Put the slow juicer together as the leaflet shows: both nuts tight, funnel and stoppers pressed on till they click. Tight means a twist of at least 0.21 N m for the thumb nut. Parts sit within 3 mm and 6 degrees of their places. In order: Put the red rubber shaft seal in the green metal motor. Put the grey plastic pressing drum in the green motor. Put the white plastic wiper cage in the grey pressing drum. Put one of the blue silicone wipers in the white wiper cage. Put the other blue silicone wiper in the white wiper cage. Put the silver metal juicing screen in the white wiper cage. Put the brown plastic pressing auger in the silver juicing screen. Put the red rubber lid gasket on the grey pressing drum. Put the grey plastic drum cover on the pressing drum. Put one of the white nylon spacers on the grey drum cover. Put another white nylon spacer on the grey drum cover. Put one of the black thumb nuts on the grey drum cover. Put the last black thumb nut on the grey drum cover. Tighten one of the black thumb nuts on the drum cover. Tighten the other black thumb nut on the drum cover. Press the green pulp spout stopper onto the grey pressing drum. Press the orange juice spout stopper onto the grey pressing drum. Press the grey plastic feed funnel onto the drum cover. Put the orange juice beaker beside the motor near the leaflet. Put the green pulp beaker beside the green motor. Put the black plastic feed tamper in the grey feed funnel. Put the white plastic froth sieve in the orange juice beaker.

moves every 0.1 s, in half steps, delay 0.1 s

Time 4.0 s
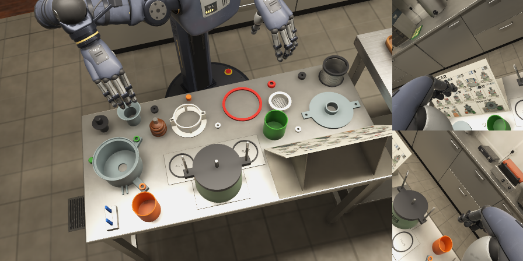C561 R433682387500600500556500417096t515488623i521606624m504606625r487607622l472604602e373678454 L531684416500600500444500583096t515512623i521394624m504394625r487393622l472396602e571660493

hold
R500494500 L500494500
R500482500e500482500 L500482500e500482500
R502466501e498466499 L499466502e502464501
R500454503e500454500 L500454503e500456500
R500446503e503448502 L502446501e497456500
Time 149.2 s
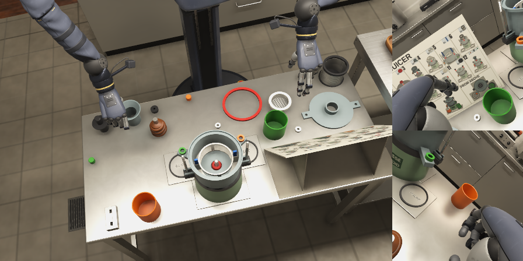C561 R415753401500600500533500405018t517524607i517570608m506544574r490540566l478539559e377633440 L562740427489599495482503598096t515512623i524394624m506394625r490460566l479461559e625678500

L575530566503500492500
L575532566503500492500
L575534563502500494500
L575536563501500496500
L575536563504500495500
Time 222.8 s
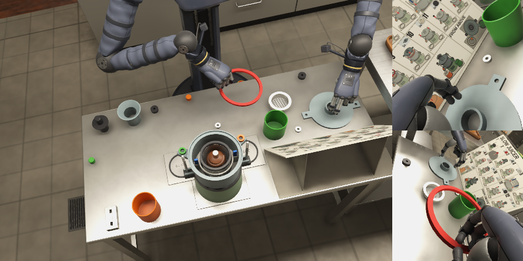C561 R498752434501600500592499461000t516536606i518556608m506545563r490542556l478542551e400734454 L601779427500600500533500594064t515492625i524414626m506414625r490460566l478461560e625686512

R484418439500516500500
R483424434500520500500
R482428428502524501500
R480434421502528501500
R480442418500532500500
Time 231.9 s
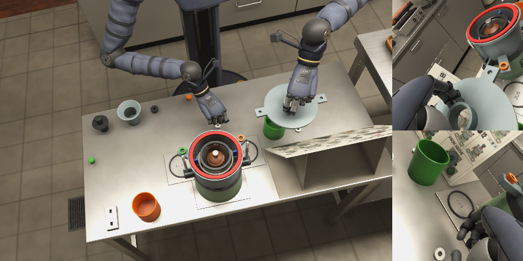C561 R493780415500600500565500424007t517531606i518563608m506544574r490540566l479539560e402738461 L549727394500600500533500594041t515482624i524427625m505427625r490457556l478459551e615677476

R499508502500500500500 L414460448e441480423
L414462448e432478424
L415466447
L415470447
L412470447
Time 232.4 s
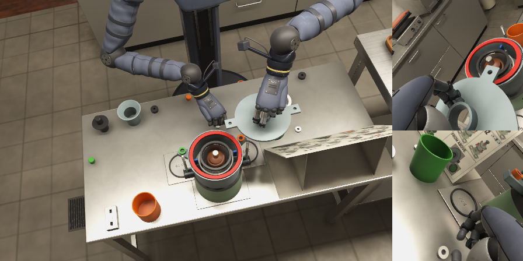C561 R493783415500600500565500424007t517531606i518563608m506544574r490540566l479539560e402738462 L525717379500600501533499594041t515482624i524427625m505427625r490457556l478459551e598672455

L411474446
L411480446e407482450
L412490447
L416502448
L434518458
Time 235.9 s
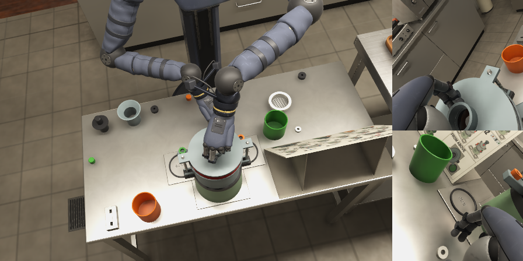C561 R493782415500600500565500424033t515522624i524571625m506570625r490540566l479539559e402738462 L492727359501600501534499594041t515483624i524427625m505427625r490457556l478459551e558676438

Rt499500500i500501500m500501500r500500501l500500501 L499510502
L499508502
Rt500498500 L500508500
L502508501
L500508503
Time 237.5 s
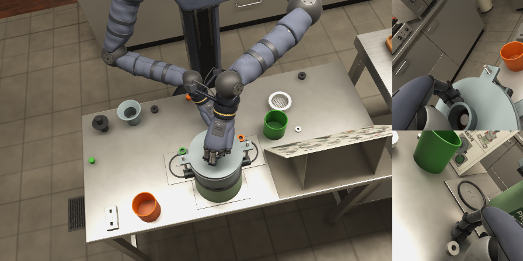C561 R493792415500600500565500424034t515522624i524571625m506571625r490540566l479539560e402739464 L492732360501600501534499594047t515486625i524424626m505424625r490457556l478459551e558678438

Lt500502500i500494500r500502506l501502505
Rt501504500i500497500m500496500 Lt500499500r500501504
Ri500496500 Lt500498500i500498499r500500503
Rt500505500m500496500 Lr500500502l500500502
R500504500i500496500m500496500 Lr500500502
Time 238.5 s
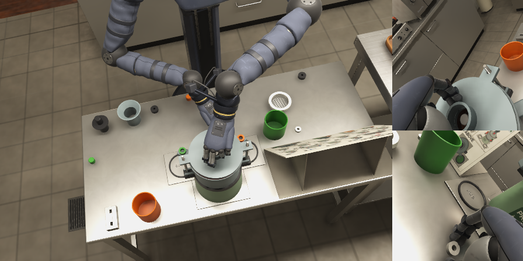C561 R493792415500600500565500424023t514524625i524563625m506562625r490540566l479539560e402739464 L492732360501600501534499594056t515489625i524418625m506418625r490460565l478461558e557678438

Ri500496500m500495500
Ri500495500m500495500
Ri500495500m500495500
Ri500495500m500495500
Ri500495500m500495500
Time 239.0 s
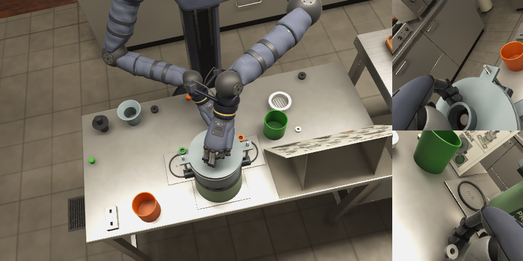C561 R493792415500600500565500424018t515523624i524557625m506555625r490540566l479539560e402739464 L492732359501600501534499594056t515489625i524418625m506418625r490460566l478461559e557678438

Rt500503500m500498500
Rt501508499i499499499m500499499r500500499l500500499
Rt501513497i499498498m500498498r500500497l500500497
Rt501516497i499496498m499496498l501500497
R500500500t502514497i499495498m499496498r500500497 L500498500
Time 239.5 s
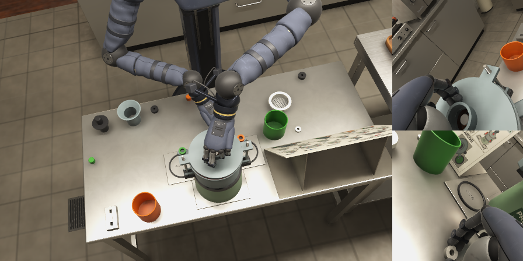C561 R493792415500600500565500424015t514524624i524555625m506553625r490540565l478539559e402739464 L492732359501600501534499594056t515489625i524418625m506418625r490460566l478461559e557678438

R500482500i499493498m499494497r500500497l501501497 L500480500
R498458499 L503460500
R494426498500502500500t501512497r500500497 L509446507
R488404496500504500500r500500497l500500498 L521446516
R482396491 L546458528
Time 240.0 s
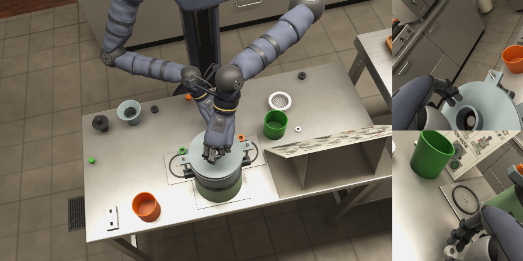C561 R492783415500600500565500424013t515526624i524555626m506553625r490540561l479540555e401738463 L493724360501600501534499594056t515489625i524418625m506418625r490460566l478461559e559674438

R478398480500504500500r500501497l500500498 L566476542502502501500
R475400468502506501500 L582496551e597498535
R473404456502506501500e493470444 L588512556e598502540
R471410447500506500500r500501499l500501499 L588524556e591508546
R468414440500506500500 L585532553
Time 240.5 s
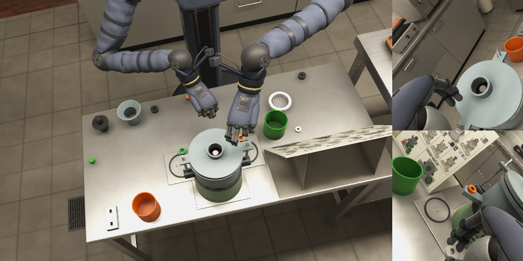C561 R486755408500600500561500421013t515526624i524555626m506553625r490541558l479540552e398731452 L511719371500600500534500594056t515489625i524418625m506418625r490460566l478461559e581672445

R470418431500506500500 L584534552
R472426425502506501500i498492497m500495498r499501499l500501499 L584540555
R473432421502506501500 L582546554
R473434418500506500500 L580550550e561520568
R472440412499506502500 L576556549500498500500e554518567
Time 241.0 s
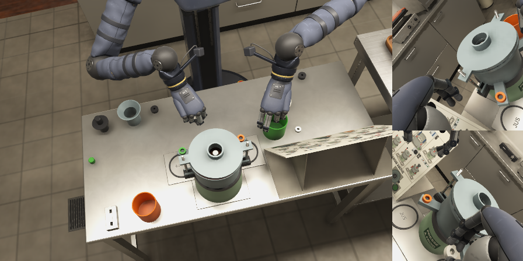C561 R478734389500600500556500417013t515526624i525555626m506553625r490542556l478542551e398723437 L534729386500600500534499594056t515489625i524418625m506418625r490460566l478461559e603678461

R471448407499506502500 L573558549e548518568
R472456405498504499500 L570564547e539520563
R477464406498504499500 L568568540
R483484421 L562576538
R487504442 L557582537
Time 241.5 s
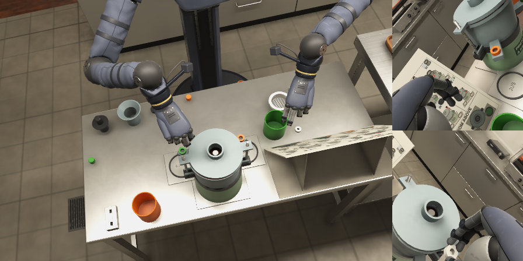C561 R470720363500600500552500415013t515526624i525555626m506553625r490542556l478542551e402713425 L554746398500600500534500594056t515489625i524418625m506418625r490460566l478461559e616683479

R492520468 L548586532
R496528489 L540590526
R498522499 L530594521
L520592513e491534505
L509576507e488528496
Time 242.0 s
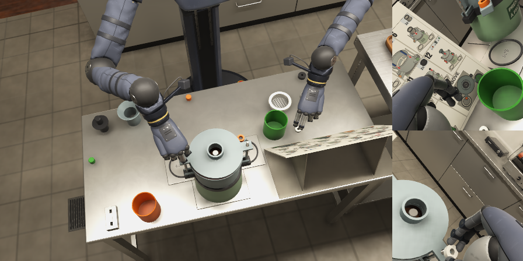C561 R468724355500600500552500415013t515526624i525555626m506553625r490542556l478542551e404713424 L566770406500600501534499594056t515489625i524418625m506418625r490460566l478461559e618692489

L505552504
L502526501
hold
hold
hold
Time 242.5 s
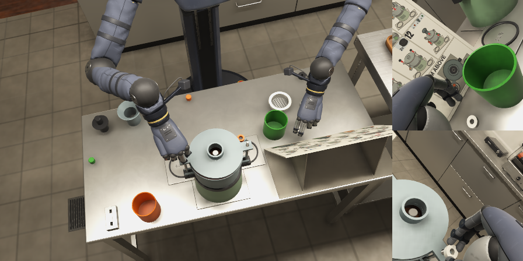C561 R468724355500600500552500415013t515526624i525555626m506553625r490542556l478542551e404713424 L568782407500600501534499594056t515489625i524418625m506418625r490460566l478461559e616697489

Lt500496500i500504501m500504500
R501502498 Lt500489500i500511501m500510500
R502502494497500500500 L500500500t500496500i500502500m500502500
R502502494 Li500502500m500502500
R504504495498500499500 Lt500496500i500504500m500504500
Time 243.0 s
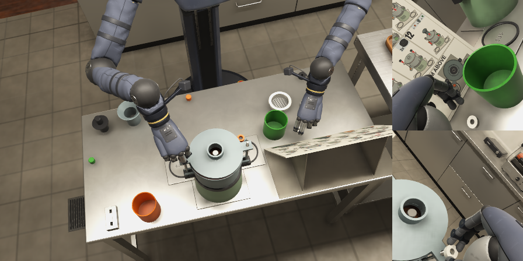C561 R468725354500600499552499415013t515526624i525555626m506553625r490542556l478542551e404713424 L568782407500600500534499594043t515482625i524424626m506424625r490460566l478461559e616697489

R502506497 Lt500496500m500505500
R500510500 Lt500495500m500504500
R500510500 Lt500496499i500503499m500502499
R500510500 Lt500499500i500500499m500501500
R500510500
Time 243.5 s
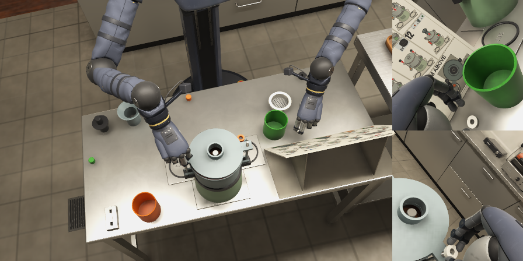C561 R468727354501600498552498415013t515526624i525555626m506553625r490542556l478542551e404714425 L568782407500600500534499594033t515477624i524430625m506429625r490460566l478461559e616697489

R500510500 Li500499500
R500510500t500512497i497491496r500501499
R499510502
R499510502
R500510500
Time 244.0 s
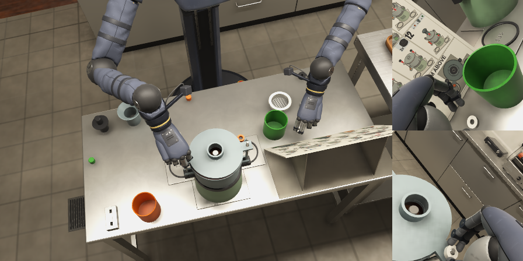C561 R468730354501600498552498415013t514525624i524554625m506553625r490543556l478542551e404715426 L568782407500600500534499594034t515478625i524429625m506429625r490460566l478461559e616697489

R500510500
R500510500
Ri498493497
hold
hold
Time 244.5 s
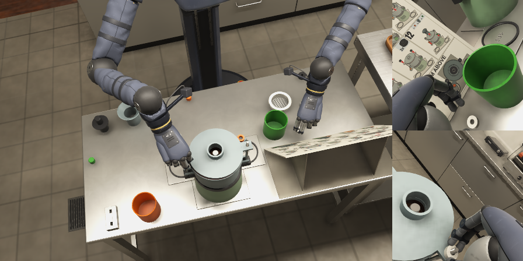C561 R469732354501600498552498415013t514525624i523554625m506553625r490543556l478542551e404716427 L568782407500600500534499594034t515478625i524429625m506429625r490460566l478461559e616697489

Rt501507499i500496499m500497499 L500520500
Rt500499500i501500500m500499500 L500540500
Rt500498500i500501500m500502500 L500546500499500502500
Rt500497500i500503500m500503500 L501540498
Rt500497500i500504500m500504500 L500524500
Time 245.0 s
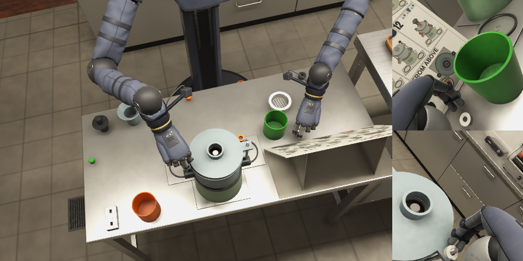C561 R469732354500600498552498415017t514523624i524555625m506554625r490543556l478542551e404716427 L568790407500600500534500594034t515478625i524429625m506429625r490460566l478461559e614701488

Rt500497500i500510500m500510500r500499502l500499501
Rt501500500i500512500m500513500r500498506l501497503
R500500500t501504500i500512500m500509500r500499504l500499504
Rt501506500i500505500r500497504l500499503 Lt500499500
Rt501500500i500505500m500506500r500499505l501499505 Lt500494500i500503501m500504500
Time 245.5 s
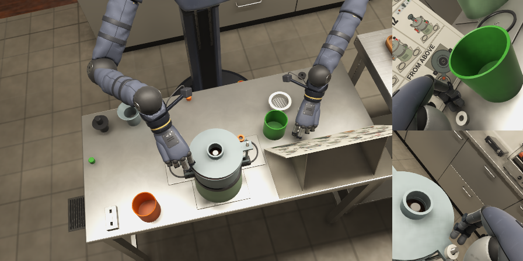C561 R468732354501600498552498415030t514523624i524569625m506566625r490541560l478540554e404716427 L568792407500600500534500594035t515478625i524429625m506429625r490460566l478461559e613703488

Rt500493500i500507500m500510500 L500502500i500504500m500505500
Rl501500504 Lt500494500i500505500m500505500
Rt500495500r500500502l500500502 Lt500494500i500506500m500505500
Rr500500501 Lt500494500i500505500m500505500
Lt500493499i500505500m500505500
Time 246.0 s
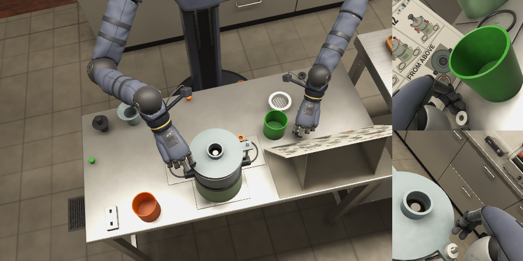C561 R468732354501600498552498415044t515518624i524576625m506576625r490540565l479539559e404716427 L568792407500600500534500594023t515473625i524435626m506436625r490460566l478461559e613702488

Lt500493499i500506500m500505500
Lt500493499i500505500m500505500
Lt500497499i499501499m500501499
Lt501493498i499502499m500502499r500500499l501500499
Lt501488496i499504498m500504497r500500497l501500497
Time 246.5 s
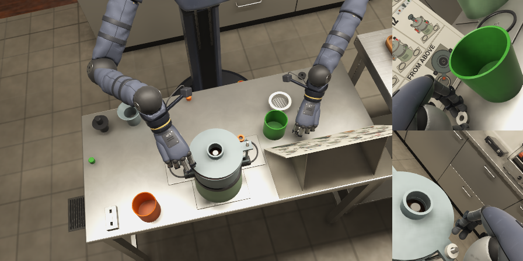C561 R468732354501600498552498415044t515517624i524576625m506576625r490540566l479539559e404716427 L568792407500600500534500594016t515470625i524439626m506440626r490460566l478461559e613702488

Lt501487496i499506498
R500498500 L500498500m500506498r500500497
R500480500 L500480500m500506498r500500497l501499497
R499460502 L500456497t501489497i499506498
R495458514 L491428493r500500497
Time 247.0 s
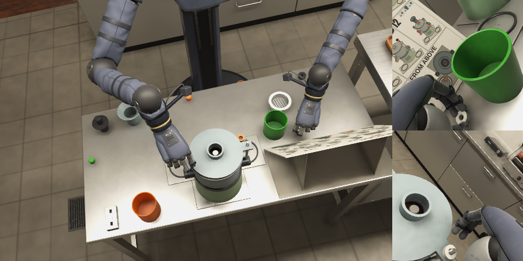C561 R468729354501600498552498415044t515517624i524576625m506576625r490540566l479539559e404715426 L568789407500600500534500594013t515468624i524439625m506440625r491460561l479461555e614702488

R486466527500498500500 L483408486r499500497l500500498
R472484552500494500500 L473400479e511454483
R462504575500490500500 L464402472
R456520590500488500500 L454406464r500499498l500499499
R455528594500486500500 L448410459
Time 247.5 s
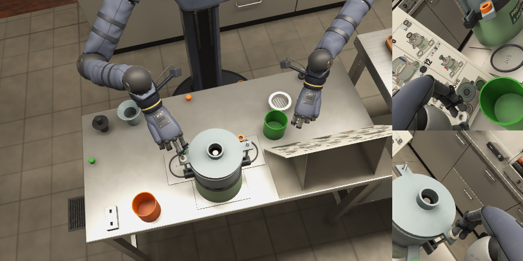C561 R462724367501600497556498417044t515517624i524576625m506576625r490540566l479539559e395714431 L561764401500600500533500594013t515468624i524440625m506440625r490460558l479460553e617692486

R455536594503482500500 L446414455
R455540594503480500500 L446420453r500499499l500499499
R456542590502478501500e429474594 L442426450e467468439
R460544588502476501500e452494597 L440428451
R458548586503474500500e475516607 L438430449r500498499
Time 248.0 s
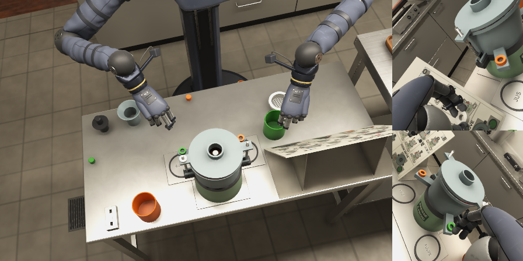C561 R450734392500600498570498429044t515517624i524576625m506576625r490540566l479539559e374710455 L546742389500600500534500594013t515468624i524440625m506440625r490459557l478459551e610684471

R458552586503472500500e483516613 L436432445
R458556586502474501500e486504613 L435434444
R459558585502474501500e492498611 L432438444
R460562581502476501500 L429446442
R463568577502478501500 L431454442
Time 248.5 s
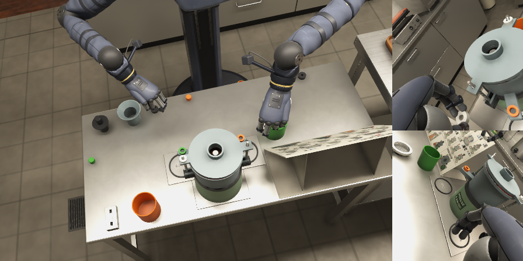C561 R439749416501600499586498449044t515517624i524576625m506576625r490540566l479539559e369712486 L527724374500600500534500594013t515468624i524440625m506440625r490457556l478458551e596676454

R465576571502480501500 L444474451
R468582567502484501500 L460496467
R474588556500486503500 L479518481
R482590542500488503500 L493530492
R490576525502492501500 L500526500
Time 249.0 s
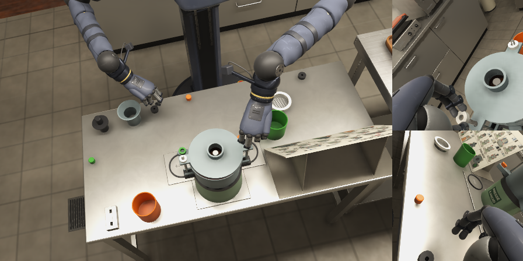C561 R431772434500600499593500463044t515517624i524576625m506576625r490540566l479539559e372709508 L516722364500600500534500594013t515468624i524440625m506440625r490457556l478458551e581674445

R496556512500494500500
R498530503
R500510500
hold
hold
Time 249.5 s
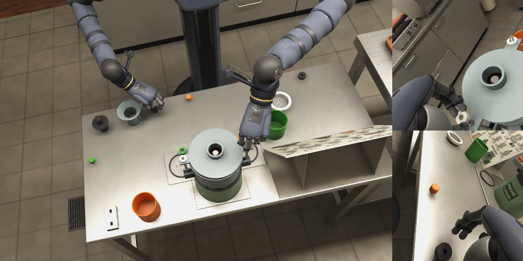C561 R430782436500600499594500466044t515517624i524576625m506576625r490540566l479539559e373711509 L516724364500600500534500594013t515468624i524440625m506440625r490457556l478458551e580676445

hold
L502502501498498499500
L502506501496500499500
L502508501
L502510501
L500510500
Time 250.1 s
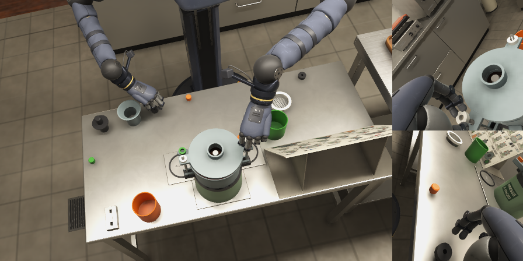C561 R430782436500600499594500466044t515517624i524576625m506576625r490540566l479539559e373711509 L516725364500600498533502594013t515468624i524440625m506440625r490457556l478458551e581676445

L500510500
L499510502e500500500
L499510502e500498500
L500510500
L500512500
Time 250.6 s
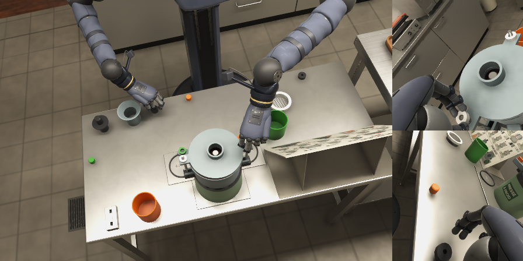C561 R430782436500600499594500466044t515517624i524576625m506576625r490540566l479539559e373711509 L516728364500600498534502594013t515468624i524440625m506440625r490457556l478458551e581677445

L500510500
L500510500
L502510501
L502510501
hold
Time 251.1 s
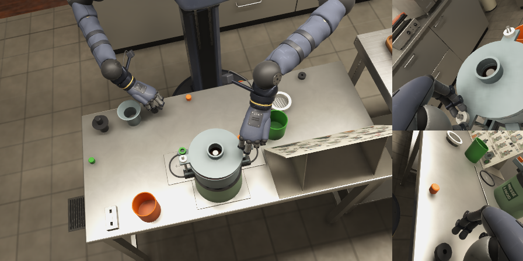C561 R430782436500600499594500466044t515517624i524576625m506576625r490540566l479539559e373711509 L516731364500600498534502594013t515468624i524440625m506440625r490457556l478458551e581679446

L500502500
hold
Lt502489497
R500502500 Lt502491498i499505499m500505498
R500518500 Lt501497499i500502499m500502499
R501536498503500500500 Lt500501500i500499500m500499500
R501544498 Lt500502500i500498500m500498500
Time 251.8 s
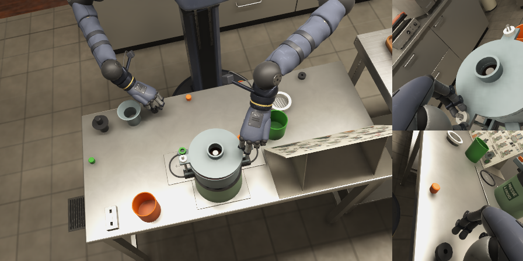C561 R430783436500600500594500466044t515517624i524576625m506576625r490540566l479539559e374711509 L516732364500600498534502594014t515468624i524439625m506440625r490457556l478458551e581679446

R501540498 Lt500503500i500497500m500497500
R500526500 Lt500504500i500496500m500496500
hold
Li500497500
hold
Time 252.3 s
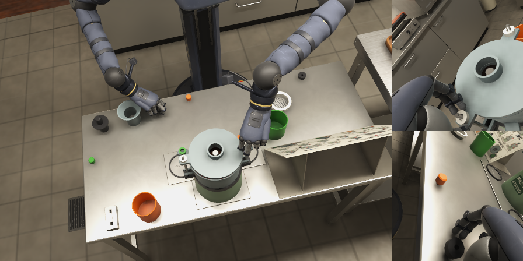C561 R430792436500600501594500466044t515517624i524576625m506576625r490540566l479539559e376715507 L516732364500600498534502594022t515472624i524436625m506435625r490457556l478458551e581679446

Rt500504500i500497500m500497500 Lt500502500i500495500m500496500r500501501l500501501
Rt500505500i500496500m500495500 Lt500510500i499486500m500489500r500501502l500501504
Rt500505500i500496500 Li499485500r500502506l500501503
Rt500504500i500496500m500495500 Lr500501504l501501506
Rt500504500i500496500m500495500 Lr500501507
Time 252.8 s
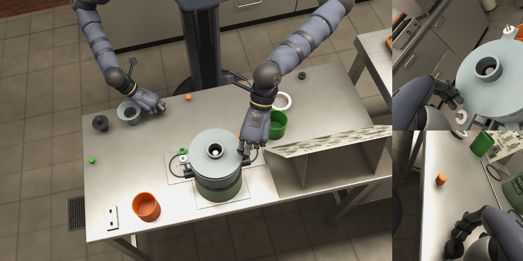C561 R430792436500600501594500466035t515522624i524572625m506572625r490540566l479539559e376715507 L516732364500600498534502594043t515481624i524421625m506425626r490459560l478460554e581679446

Rt500504500i500496500m500495500 Li500502500
Rt500504500i500496500m500495500 Li500504500r500501503l500500502
Rt500504500i500496500m500495500 Lr500500502
Rt500499500i500496500m501500500 Li500503500
Rt500505499i500499500m500498499 Ll500501501
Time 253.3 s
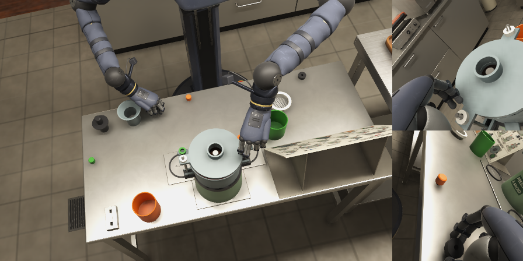C561 R430792436500600501594500466027t515525625i524567625m506566626r490540566l479539559e376715507 L516732364500600498534502594045t515483624i523423625m506424626r490460566l479460559e581679446

Rt501511497i499498499m500496498r500501498l501501498
Rt501514497i499497499m499494498r500500497
R500498500t501510498m500495498r500500497l501500497 L500498500
R501482498t501510498i500495499m500494498r500500497l500500497 L500480500
R503460492500502500500r500500497e495492504 L502460501
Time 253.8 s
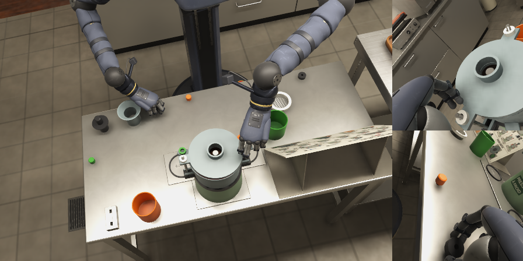C561 R430790436500600501594500466025t516527624i524568625m506566625r490540562l479539556e375714508 L516730364500600498534502594045t515483624i523424625m506424626r490459566l478461560e581679446

R511440476500504500500t500510498r500500497l500500498 L505452509
R522426456500506500500r500500497l501501498 L512454520
R529420439499508502500 L528472542
R533422432500510500500r500501497l500501498 L541492565e563488536
R537424430500512500500 L551514581
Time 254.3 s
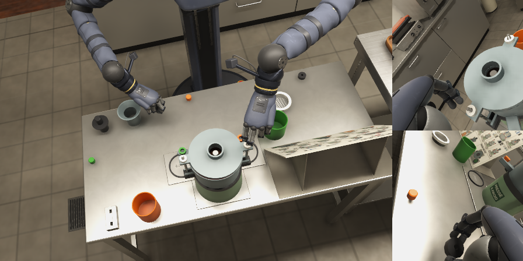C561 R435773425500600500592500461025t515527624i524567625m506566625r490540559l479540553e373714501 L520721371500600498534502594045t515483624i523424625m506424626r490459566l478461560e587674448

R538426428500514500500 L554528587
R538428425500516500500r500501499l500501498 L554538587
R537430423500520500500e516512411 L554544587503500500500
R536430421498520499500e524512410 L552546586
R537432423500520497500r499501499e528508405 L551548585
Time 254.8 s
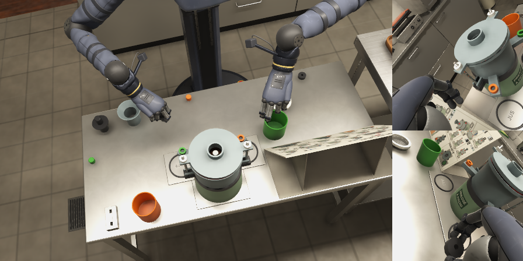C561 R445753404500600500585500447025t515527624i524567625m506566625r490541557l478542551e374719478 L535730394500600498533502594045t515483624i523424625m506424626r490459566l478461560e606677465

R537434423501520498500e532504401 L551552585
R539432421500520500500e540502399 L550550582503500500500
R540434419498520499500e549500404 L550552582
R540436419498518499500e555496406 L550552582
R540436419500514500500e561490408 L549552581
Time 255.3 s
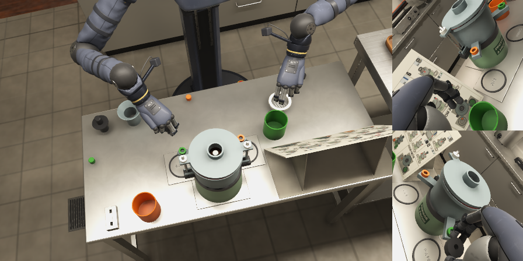C561 R455735382501600501574500432025t515527624i524567625m506566625r490542556l478542551e384720451 L549744417500600499533501594045t515483624i523424625m506424626r490459566l478461560e620682487

R541438418498512499500 L549554581
R541444418497510500500 L549554581
R540450419497508500500t500512497i499495499m500494498r500501500 L549554581
R533468432498506499500t500514496i499494498m500493497 L549556581
R524492450500506500500 L547558580502500501500
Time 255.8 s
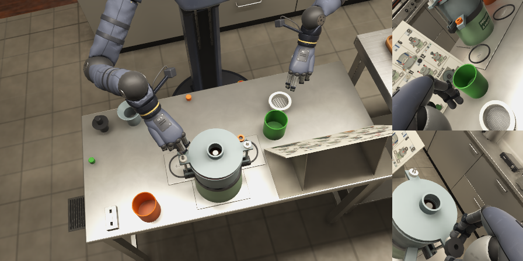C561 R466720360501600501567500426025t515527624i524567625m506566625r490543556l478542551e401715427 L563759439500600499533501594045t515483624i523424625m506424626r490459566l478461560e626683512

R511514473t501514496 L547556580
R505528491 L547558580
R500524500498500499500 L545558576
L543558572
L534550554
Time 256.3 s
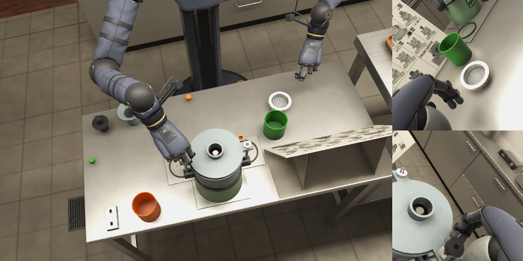C561 R468724355501600501565500424024t515527624i524567625m506566625r490543556l478542551e406714424 L576774460500600499533501594045t515483624i523424625m506424626r490459566l478461560e626680532

L523540536
L511522516
L502508504
hold
hold
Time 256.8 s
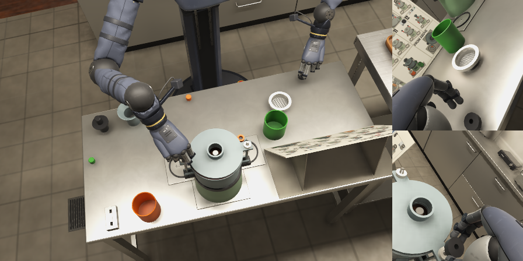C561 R468724355501600501565500424024t515527624i524567625m506566625r490543556l478542551e406714424 L580782467500600500533501594045t515483624i523424625m506424626r490459566l478461560e625679536

L500498500
R497502500
R496506502
R496508502
R499508502
R500508500
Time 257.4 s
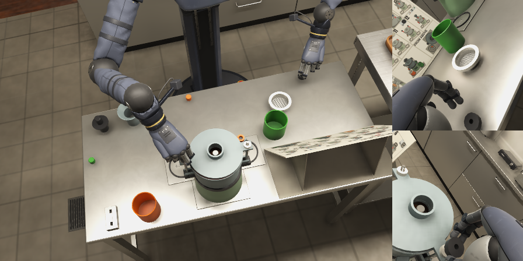C561 R468725355501600501565500424024t515527624i524567625m506566625r490543556l478542551e405715425 L580782467500600500533500594045t515483624i523424625m506424626r490459566l478461560e625679536

R501508498
R500508500
R500508500
R500508500
R500510500
